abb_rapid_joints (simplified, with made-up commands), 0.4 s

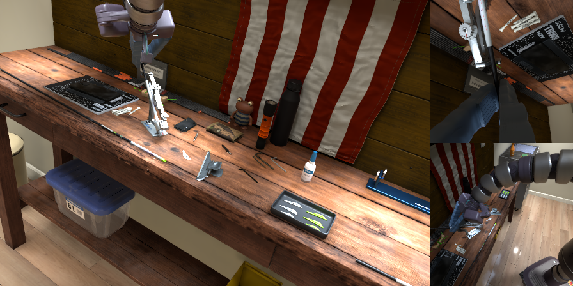R joints 8 18 25 11 12 15 -78, 727 -398 1069, 68 0 -73, -18 97 -17, 5. Torso joints 253. Camera -229 -349 1377, 83 -27 -50, -22 -96 16
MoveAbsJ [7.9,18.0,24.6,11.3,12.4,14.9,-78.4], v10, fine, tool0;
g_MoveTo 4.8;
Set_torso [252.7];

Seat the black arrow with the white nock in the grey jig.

MoveAbsJ [7.7,18.1,24.7,11.3,12.7,14.7,-78.8], v10, fine, tool0;
g_MoveTo 0.0;
